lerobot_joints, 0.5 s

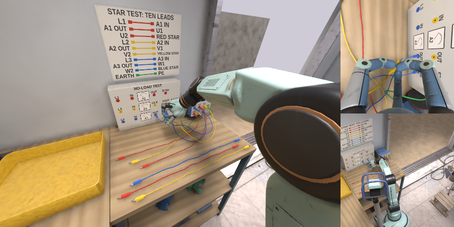R joints 16 1 93 45 54 -12, 572 -9 979, 53 40 -75, 82 -48 32, 6, tips 0 -13 133, 5 3 130, -11 8 133. Torso joints 40. Base. Head -24 30. Camera 100 173 1307, 79 -35 -51, -41 -91 0
{"j1.pos": 16.2, "j2.pos": 0.7, "j3.pos": 92.9, "j4.pos": 45.4, "j5.pos": 53.8, "j6.pos": -12.3, "grip.pos": 4, "thumb_x.pos": 0.0, "thumb_y.pos": -12.8, "thumb_z.pos": 133.0, "index_x.pos": 5.0, "index_y.pos": 3.2, "index_z.pos": 129.7, "middle_x.pos": -11.2, "middle_y.pos": 8.4, "middle_z.pos": 133.1, "t1.pos": 40.2, "forward.pos": 0.0, "left.pos": 0.0, "turn_left.pos": 0.0, "pan.pos": -24.1, "tilt.pos": 30.5}

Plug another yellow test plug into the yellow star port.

{"j1.pos": 10.6, "j2.pos": 6.8, "j3.pos": 83.0, "j4.pos": 19.4, "j5.pos": 35.4, "j6.pos": 36.3, "grip.pos": 0, "thumb_x.pos": 0.0, "thumb_y.pos": -9.3, "thumb_z.pos": 130.5, "index_x.pos": 4.4, "index_y.pos": 2.9, "index_z.pos": 129.4, "middle_x.pos": -7.3, "middle_y.pos": 4.6, "middle_z.pos": 130.0, "t1.pos": 40.2, "forward.pos": 0.1, "left.pos": 0.0, "turn_left.pos": 0.0, "pan.pos": -24.0, "tilt.pos": 30.5}
